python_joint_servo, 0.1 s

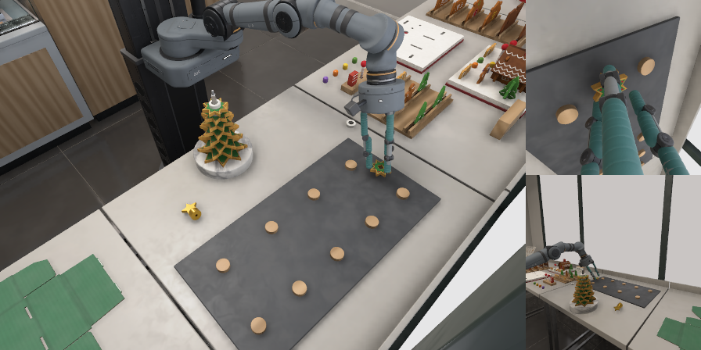R joints -36 32 63 29 -38 77 -133, 808 56 50, 39 -23 -89, 83 52 23, 42. Torso joints 634. Base. Camera 1044 -551 725, -48 43 -77, 70 72 -3
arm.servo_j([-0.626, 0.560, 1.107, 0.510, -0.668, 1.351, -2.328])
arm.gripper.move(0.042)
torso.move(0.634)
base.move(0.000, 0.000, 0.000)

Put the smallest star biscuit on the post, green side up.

arm.servo_j([-0.618, 0.552, 1.098, 0.516, -0.668, 1.353, -2.329])
arm.gripper.move(0.038)
torso.move(0.654)
